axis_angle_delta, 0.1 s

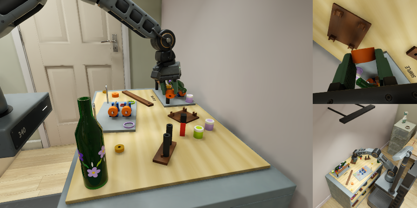R 646 92 117, 19 1 -98, -87 46 -17, 35. Base. Camera 444 -528 317, 21 90 -37, 97 -22 1

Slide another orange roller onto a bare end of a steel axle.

position: -3.1 3.9 -0.6; rotation: -0.78 0.50 0.37 9.6; gripper: 3.0
base: 0.0 0.0 0.0
